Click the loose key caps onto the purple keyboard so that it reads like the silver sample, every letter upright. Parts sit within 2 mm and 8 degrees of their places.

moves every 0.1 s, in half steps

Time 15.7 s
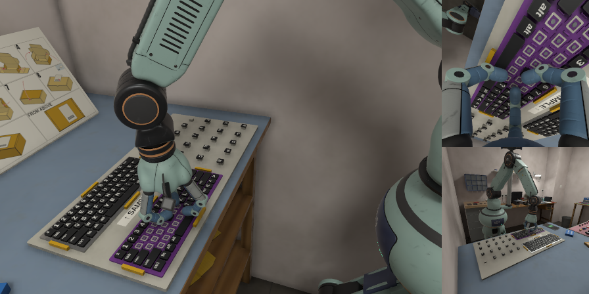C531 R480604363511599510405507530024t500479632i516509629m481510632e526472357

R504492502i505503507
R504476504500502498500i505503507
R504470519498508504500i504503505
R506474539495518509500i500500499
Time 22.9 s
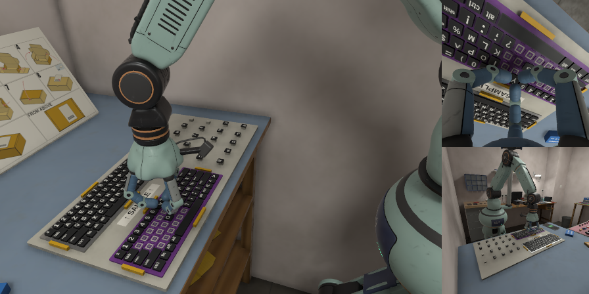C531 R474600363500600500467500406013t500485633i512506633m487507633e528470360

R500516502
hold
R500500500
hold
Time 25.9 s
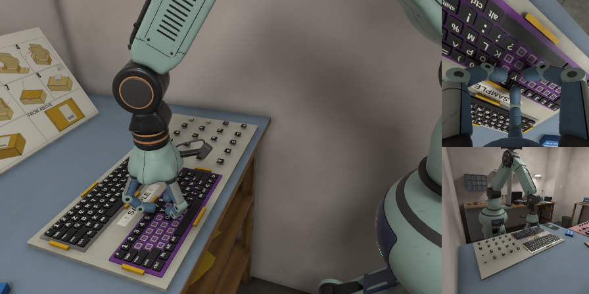C531 R474601364503600501473502404026t500479633i518510633m482510633e527471360

R521496508504500480500
R519502508504500480500
R511516505503500488500
R504528500
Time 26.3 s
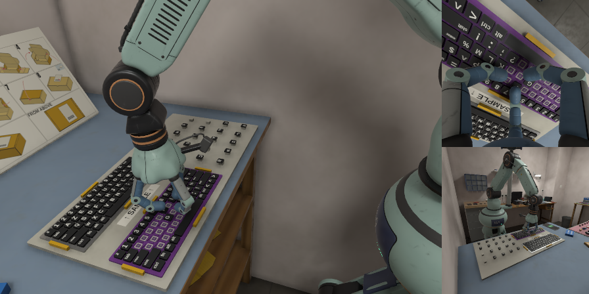C531 R478602365515599504473507404026t500479633i518510633m482510633e525474360

R502522500
R504514500m498502503
Rm497502504
Rm497502505
R504508500m496503506
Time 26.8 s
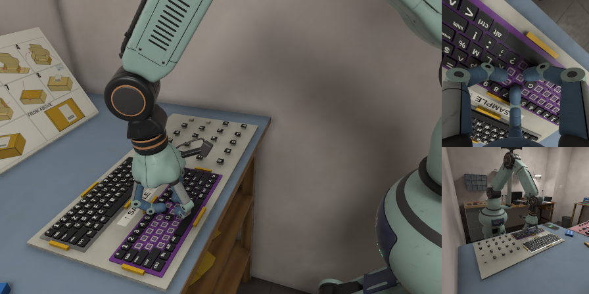C531 R478604365514599504473507404024t500479632i518510633m484509629e525475360

R504492500m496503507
R506476503
R508470519500500504500m497503504
R513474540497500510500m500500499
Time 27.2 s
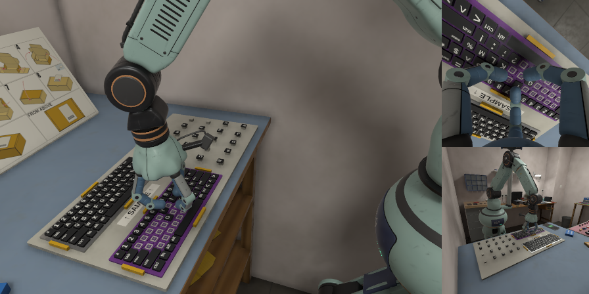C531 R479599367513599504473507404028t500479633i518510633m480512636e527471360

R523484575497502512500m501499497
R532494606497504512500m502498497
R538500623496504514500
R541500630498502514500
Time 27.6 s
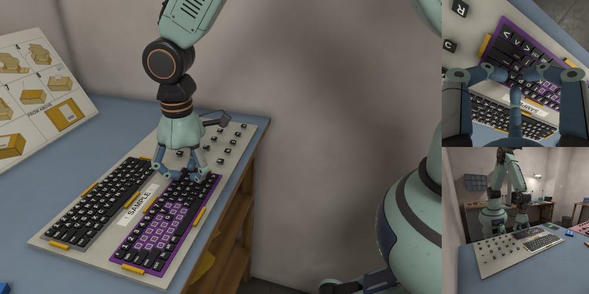C531 R485598388503600500471501404026t500479633i518510633m482511633e534467371

R542500628501502508500
R539500629502504502500
R539500629
R540500627500504498500
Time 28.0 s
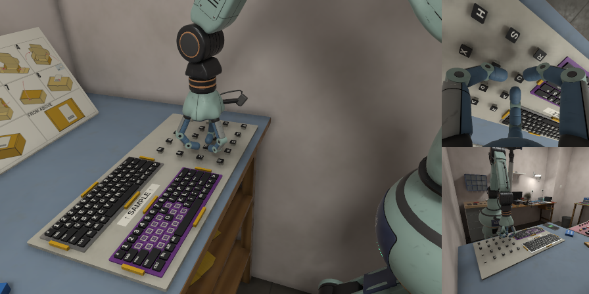C531 R493597412500600500469499405026t500479633i518510633m482510633e539468384

R539500629502504500500
R540502625502504500500
R535500613
R529500598502502498500
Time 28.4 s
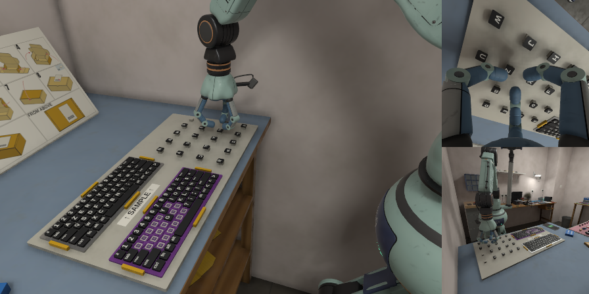C531 R502597442500600499466499406026t500479633i518510633m482510633e543473397

R520506569
R513512542502502500500
R506518519
R502520504
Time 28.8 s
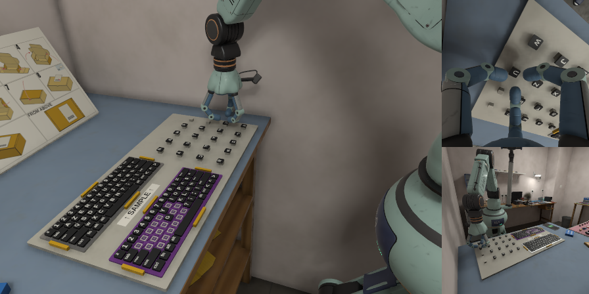C531 R506600453500600500465500406026t500479633i518510633m482510633e544477403

R500514500
hold
hold
hold
R500506498
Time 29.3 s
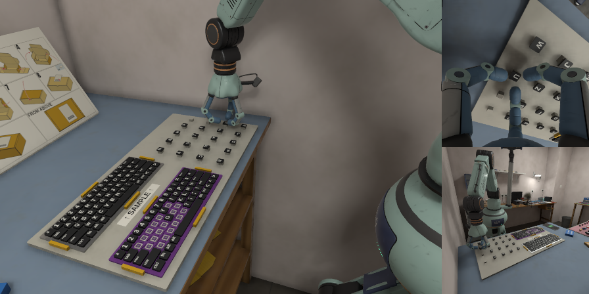C531 R506602453500600500465500406026t500479633i518510633m482510633e543478404

R498510498
R498506498
hold
hold
Rt500505500i495497500m504498500
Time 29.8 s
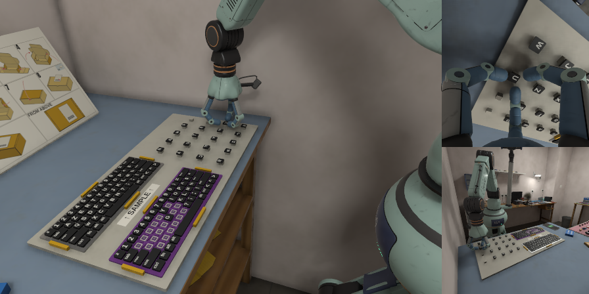C531 R506603453500600500465500406026t500479633i518510633m482510633e543479404

R500502500
Ri495497499m504498500
Rt500504500i495497499m504497500
Rt500504500i495498500m504497500
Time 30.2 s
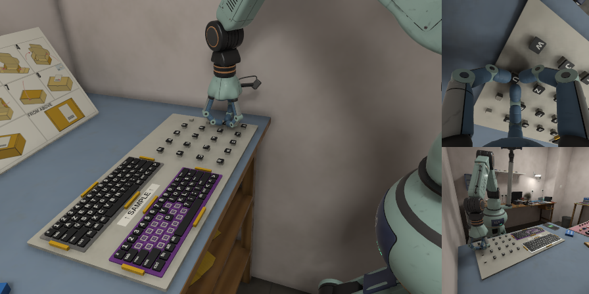C531 R506603453500600500465500406014t500485633i512507633m486508633e543479404

Rt500504500i495498500m504497500
Rt500501499i497499498m503499498
Rt500502496i495497495m505497495
hold
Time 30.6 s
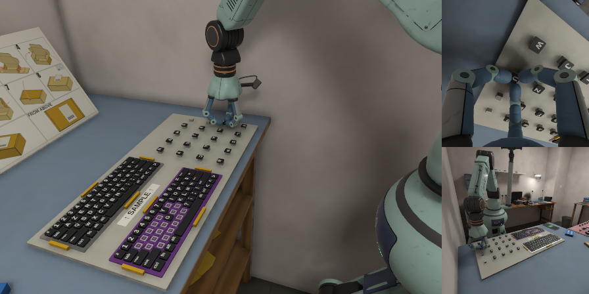C531 R506603453500600500465500406013t500485632i512506633m487507632e543479404

Rt500503498
Ri494498496m506498497
Rt500504498
hold
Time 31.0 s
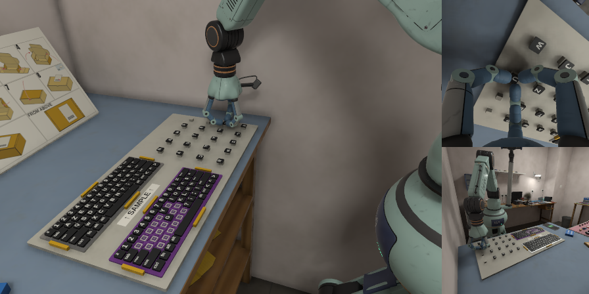C531 R506603453500600500465500406013t500485632i512506633m487507632e543479404

hold
R500498500
R500488500
R500480498500502500500
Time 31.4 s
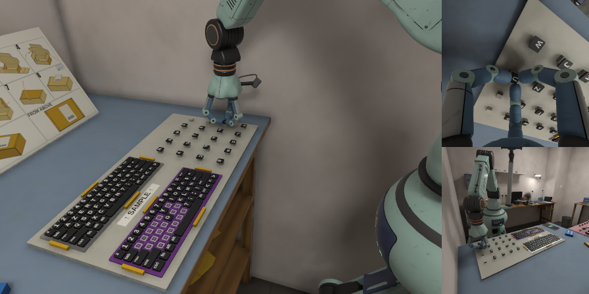C531 R505601453500600500465500406013t500485632i512506633m487507632e543478403

R494482483500510500500
R486488462500520500500
R474496429500536500500
R463498399498552500500
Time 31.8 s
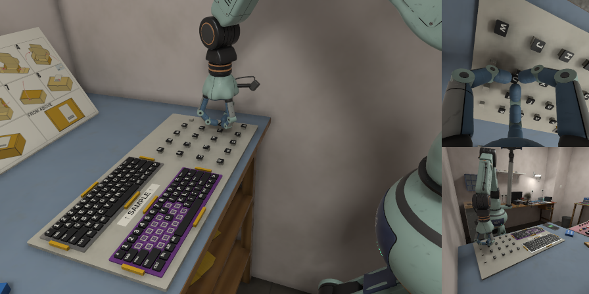C531 R501599441500600501446500416013t500485632i512506633m487507633e542474398

R457500382498562500500
R454500378498566500500
R454500376498566500500
R454500376498566500500
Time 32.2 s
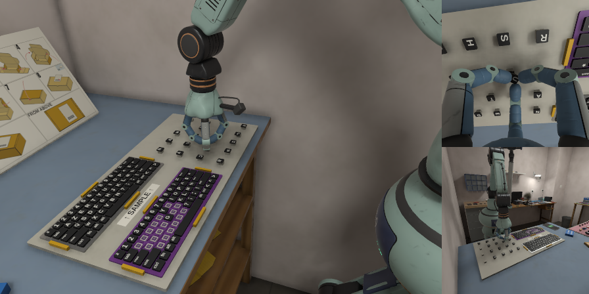C531 R492599415500600500413500451013t500485632i512506633m487507633e538470385

R454500374498566500500
R456500378498564500500
R456500376498566502500
R456500380498564502500
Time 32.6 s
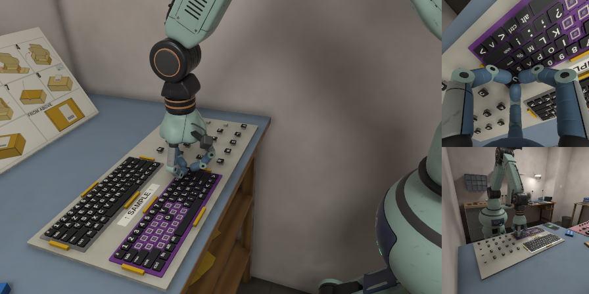C531 R482599388500600501400500498013t500485632i512506633m487507633e534468372

R460500391498558500500t500503499i493497495m506496496
R465500403498552500500
R474504431498538500500
R485510460498522502500
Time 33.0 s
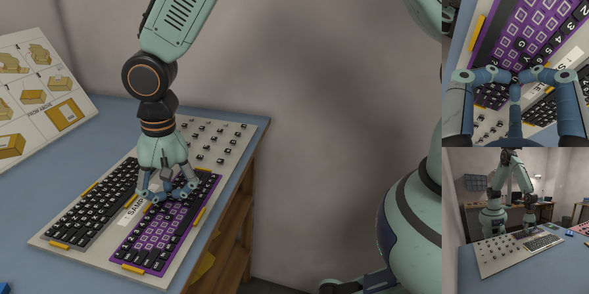C531 R475600370501600500405500531013t500485633i512506632m487507633e530469363

R492518483
R498522496
R500514500
R500504500500500500500
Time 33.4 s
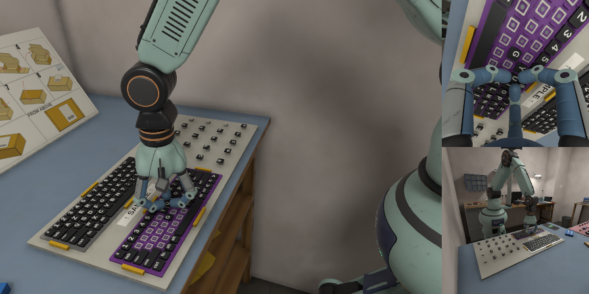C531 R475603368500600500406500533013t500485633i512506632m487507632e528472362

hold
hold
R500500502500494500500
R500500502500488500500
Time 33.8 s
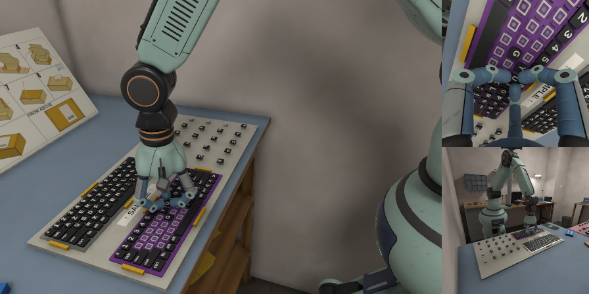C531 R475603368500600500405500530013t500485633i512506632m487507632e528472362

hold
R500500500500496500500
hold
hold
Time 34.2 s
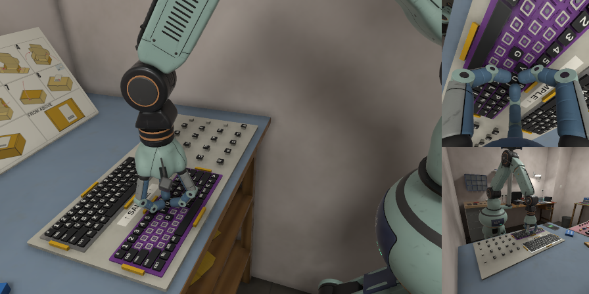C531 R475603368500600500404500527013t500485633i512506632m487507632e528472362

Rt500502498i497499498m503499498
Rt500499500i499500500m501500500
Rt500498500i502501500m498501500
Rt500495500i504502500m496502500
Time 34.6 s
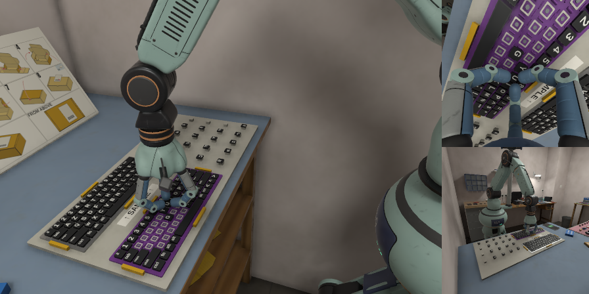C531 R475603368500600500404500527015t500483633i513506632m487507632e528472362

Rt500495500i506504500m495503500
hold
Rm498502500
hold
hold
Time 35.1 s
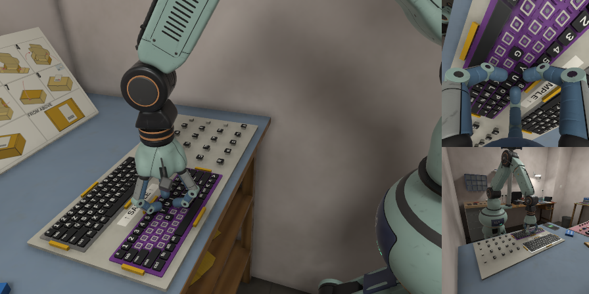C531 R475603368500600500404500527026t500479633i518510632m482510632e528472362

hold
R500494500
R500490502
R507490507507500493500
R517492512512500487500
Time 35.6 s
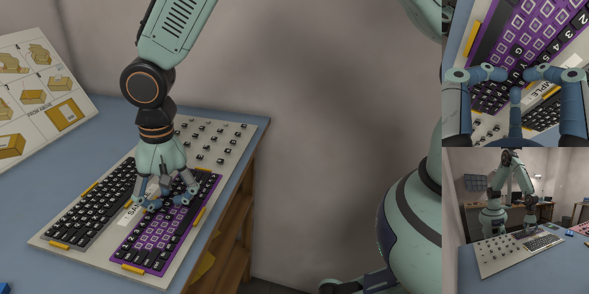C531 R475601369502600502404501527026t500479633i518510632m482510632e528471362

R518494514514500485500
R518500516514500485500
R511516511509500491500
R504528504
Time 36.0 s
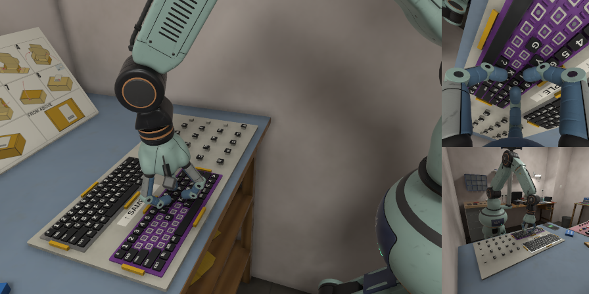C531 R479602372511599510404508527026t500479633i518510632m482510632e527472361

R500522500
Ri501502503
Ri502502504
Ri502503505
R502508500i503503506
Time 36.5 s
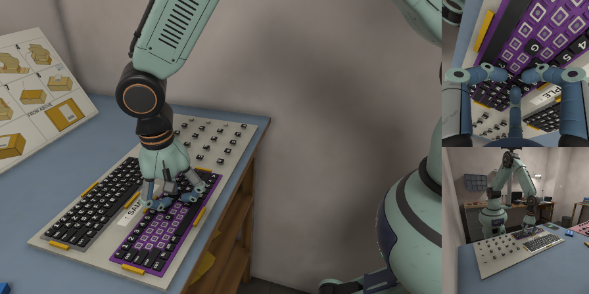C531 R479603372510599510404507527024t500479632i517509629m482510632e526473361

R502492502m499500501
R504474504i504504506
R510470517496492502500i503503504
R520474535491480505500i500500499
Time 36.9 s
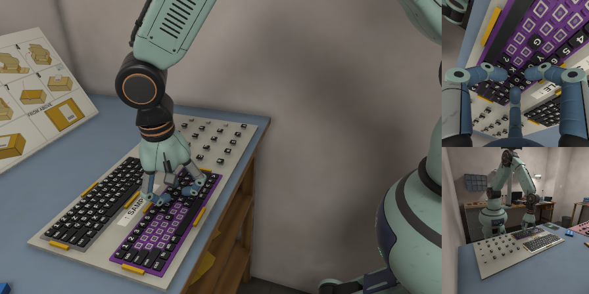C531 R480599374510599510403507525028t500479633i520512635m482510633e529470362

R535486566489464507500i499498498
R546494592487450507500
R554498607489442509500i499499499
R558500611491438509500i499500499
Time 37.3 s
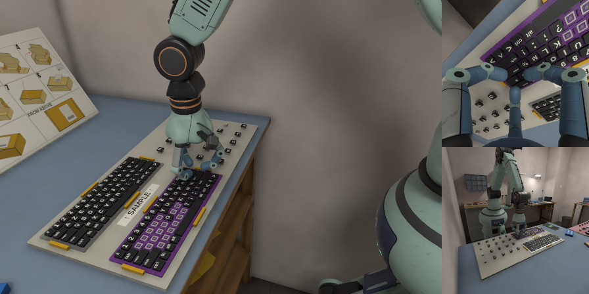C531 R489597392502600502401502490027t500479633i519511633m481510633e537465372

R558500609496438504500
R560502612500436500500
R556502609502436498500
R556500611502436498500
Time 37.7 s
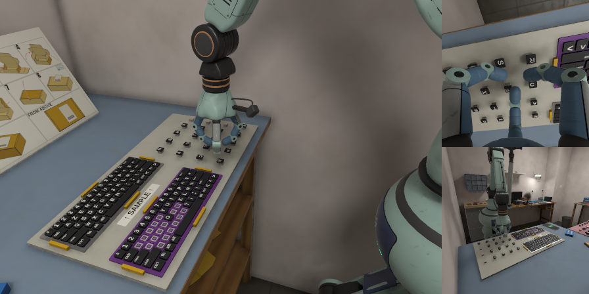C531 R500598412500600500413499452026t500479633i518511633m481510633e543465384

R557500613502436498500
R558500611502436500500
R553500599502442500500
R544502586502450498500
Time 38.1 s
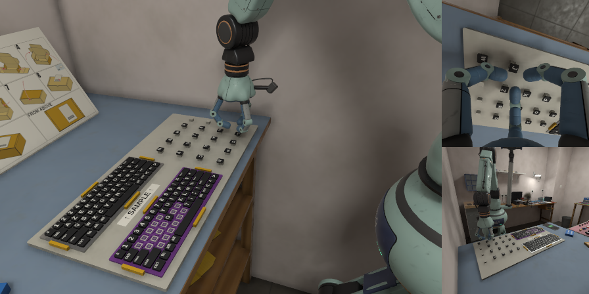C531 R514597439499600499448499415026t500479633i518511633m481510633e548468395

R531512562502464498500
R518520536502478498500
R508524515
R504524504
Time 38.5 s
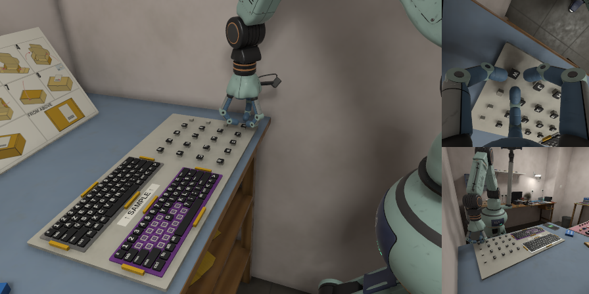C531 R518601448500600500465500406026t500479633i518511633m481510633e549472401

R500514500500500500500
hold
hold
hold
Rt500505500i496497500m505498500
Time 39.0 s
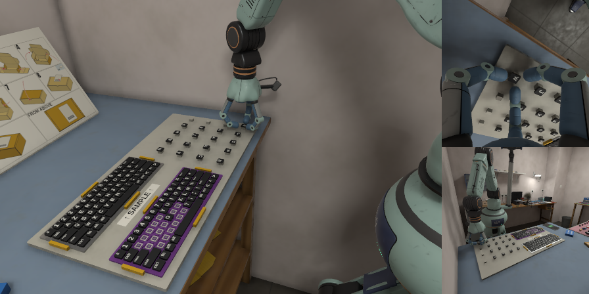C531 R518603448500600500465500406026t500479633i518511633m482510633e548473402

hold
R498500498t500505500i496497500m505497500
Rt500504500i495497500m505497500
R500500500t500504500i495498500m505497500
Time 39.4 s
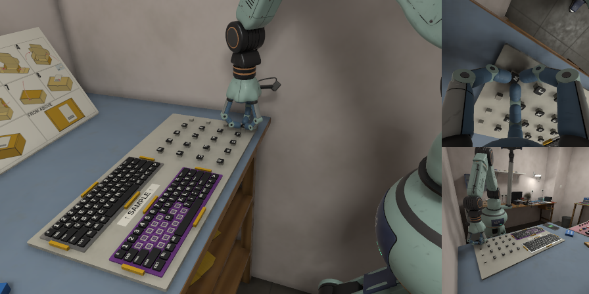C531 R518603448500600500465500406014t500485633i513507633m487507634e548473402

Rt500504500i495498500m505497499
Rt500501499i497499498m503498497
Rt500502497i495497495m506497495
hold
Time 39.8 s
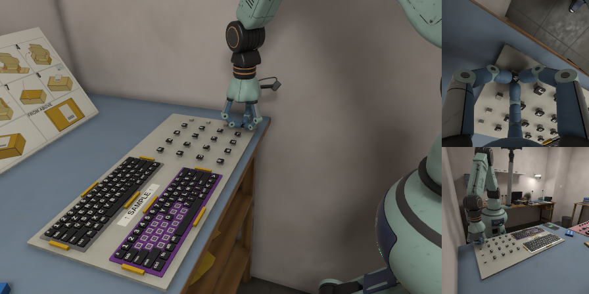C531 R518603448500600500465500406013t500485633i513507633m488507633e548472402

Rt500503497
Ri494497496m507497496
Ri493497496
Rt500504498
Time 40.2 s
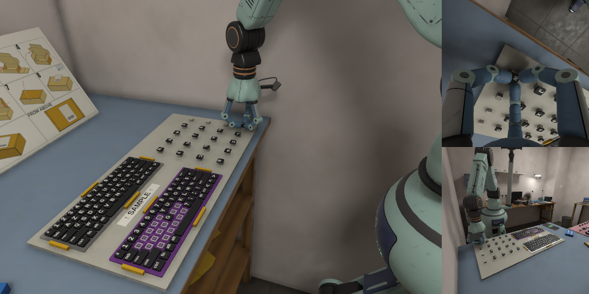C531 R518603448500600500465500406013t500485632i513507633m488506633e548473402

hold
R500494500
R500484500
R497480492500504500500
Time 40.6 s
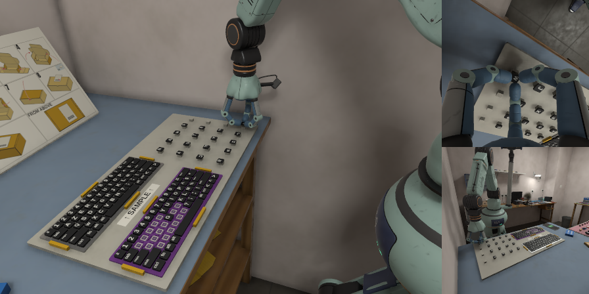C531 R518601448500600500464500407013t500485633i513507633m488507633e549472401

R491486475500510500500
R478492449500522500500
R465498417500534500500
R456500396500542500500
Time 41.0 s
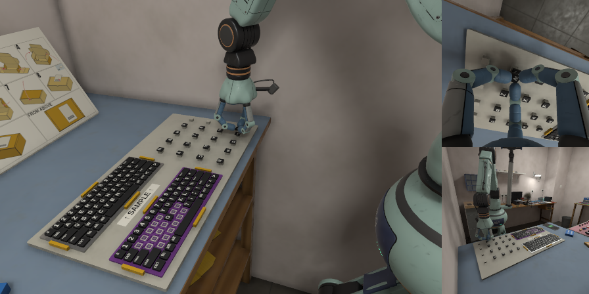C531 R514599437500600501450500413013t500485633i513507633m488507633e547468395

R453500388498548500500
R453500384498550500500
R453500384498550500500
R451500382498550502500
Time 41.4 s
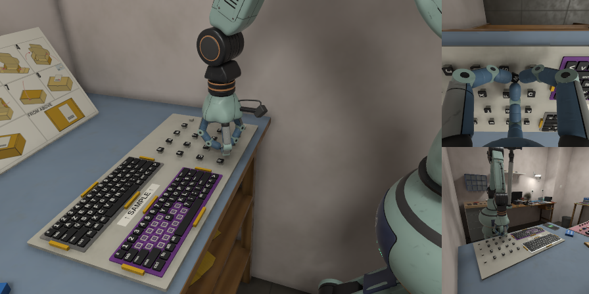C531 R502599409501600501420501441013t500486633i513507633m488507633e542465383

R451500384498550502500
R453500384498550500500
R451500382498550500500
R451500386498550502500
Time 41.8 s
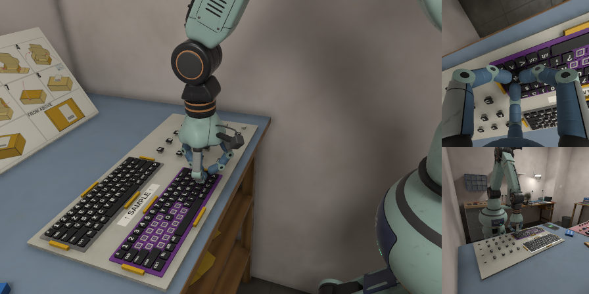C531 R492599384501600501404501474013t500486633i513507633m488507633e538464371

R451500384498550502500
R451500382498550502500
R451500382498550500500
R453500388498548500500
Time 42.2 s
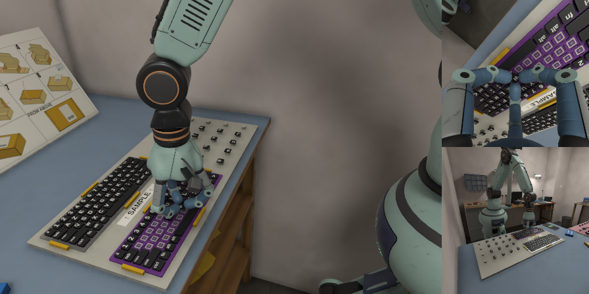C531 R481599358501600501401500511013t500486633i513507633m488507633e533466359

R459500403498542502500
R469502424498534502500
R480506449498522502500
R489512473498512500500
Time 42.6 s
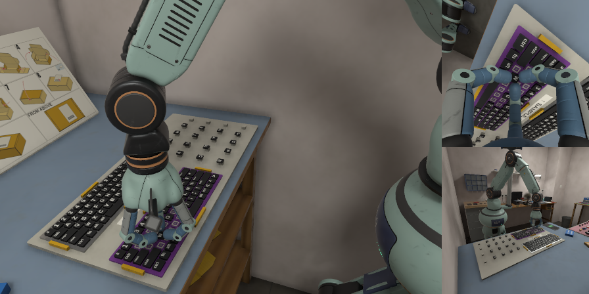C531 R475600344500600501405500532013t500486633i513507633m488507633e529469351

R495518491
R498518500
hold
hold
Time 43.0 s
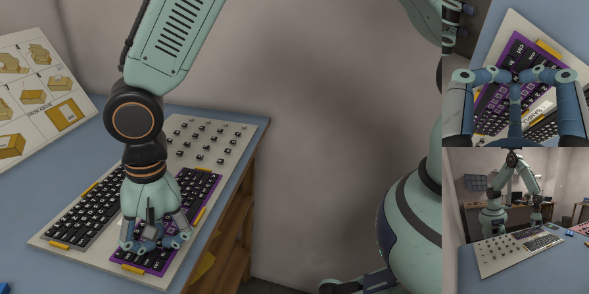C531 R475603343500600500406500533013t500486633i513507633m488507633e527471350

hold
R502502500i493496495m508498495
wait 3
Rt500502499i497498498m504499498
Rt500501500i499500500m501500500
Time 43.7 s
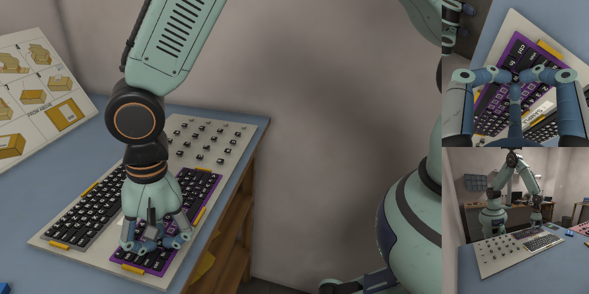C531 R475603343500600500406500533013t500486633i513507633m488507633e527471350

Rt500498500i502501500m498501500
Rt500495500i504502500m496502500
Rt500493500i506503500m493504500
Ri504503500m495503500
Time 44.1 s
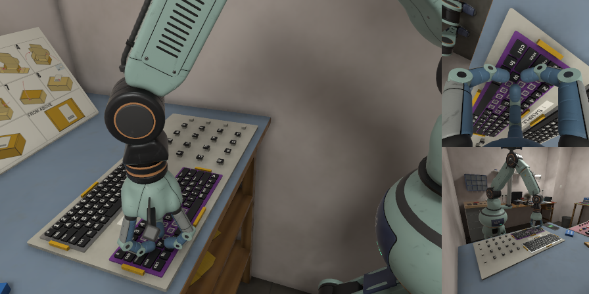C531 R475603343500600500406500533021t500481633i516509633m484509633e527471350

Rt500498500
Rm499501499
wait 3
R500496500
R502492502
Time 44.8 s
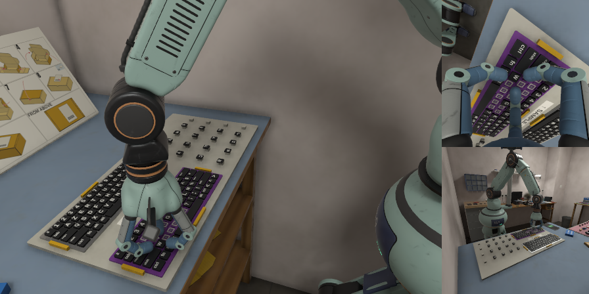C531 R475603343500600500406500533027t500479633i518511633m481511632e527471350

R507490507505500495500
R515492512512500487500
R516496514514500484500
R516502514514500485500
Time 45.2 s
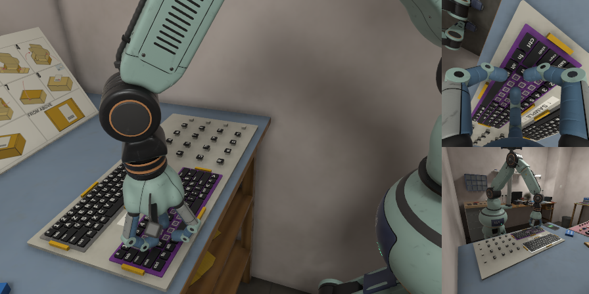C531 R478601346508599507406505533027t500479633i518511633m481511632e527471349

R511516507509500491500
R504528502
R500522500
R504514502500500498500
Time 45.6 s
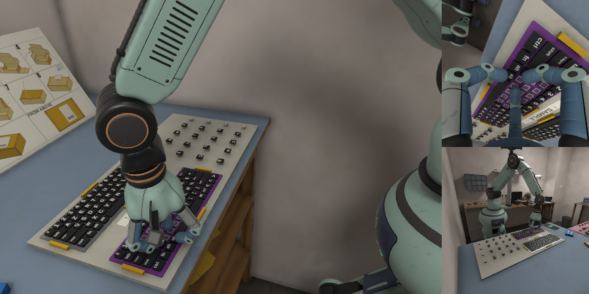C531 R479603347511599510406507533025t500479632i516509629m481511632e525473348

R504512502
Ri503502505
R504508502i503502506
R504492502i504502507
